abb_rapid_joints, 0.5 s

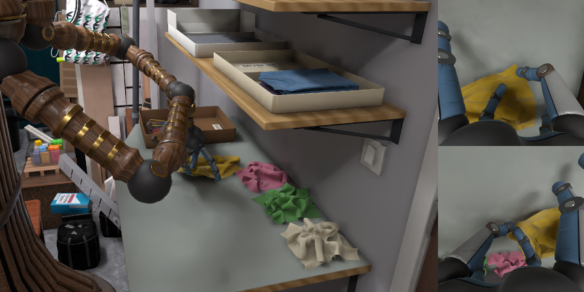R joints 29 52 -85 111 52 -103 24, 574 14 872, 7 4 -100, 64 77 8, 0, tips 0 -1 177, 115 0 177, 2 17 175, -116 0 177. L joints 54 77 -111 117 68 -78 10, 560 211 824, 0 0 -100, -53 85 0, 38, tips 0 28 179, 142 0 161, 0 -29 178, -139 0 163. Torso joints 351. Camera 379 -1275 1552, 21 89 -41, 98 -22 3
T_ROB_R: MoveAbsJ [28.9,52.5,-84.6,111.2,51.7,-103.5,24.0], vmax, fine, tool0;
T_ROB_R: g_MoveTo 0.0;
T_ROB_R: Set_thumb [0.0,-1.3,176.9];
T_ROB_R: Set_index [115.1,0.0,176.8];
T_ROB_R: Set_middle [1.7,17.1,175.4];
T_ROB_R: Set_ring [-115.6,0.0,176.9];
T_ROB_L: MoveAbsJ [53.6,76.7,-111.0,116.5,68.0,-77.8,9.7], vmax, fine, tool0;
T_ROB_L: g_MoveTo 37.8;
T_ROB_L: Set_thumb [0.0,28.4,179.1];
T_ROB_L: Set_index [141.8,0.1,161.1];
T_ROB_L: Set_middle [-0.1,-28.9,178.2];
T_ROB_L: Set_ring [-139.1,0.0,163.3];
Set_torso [350.6];

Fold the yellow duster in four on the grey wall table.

T_ROB_R: Set_thumb [0.0,23.8,157.8];
T_ROB_R: Set_index [115.9,0.0,176.7];
T_ROB_R: Set_middle [0.1,-16.5,150.7];
T_ROB_R: Set_ring [-115.6,0.0,177.1];
T_ROB_L: MoveAbsJ [53.6,77.1,-110.4,116.9,68.5,-78.3,9.9], vmax, fine, tool0;
T_ROB_L: g_MoveTo 44.4;
T_ROB_L: Set_thumb [0.0,31.4,179.1];
T_ROB_L: Set_index [145.6,0.1,157.3];
T_ROB_L: Set_middle [0.4,-32.2,179.0];
T_ROB_L: Set_ring [-146.2,0.0,157.5];
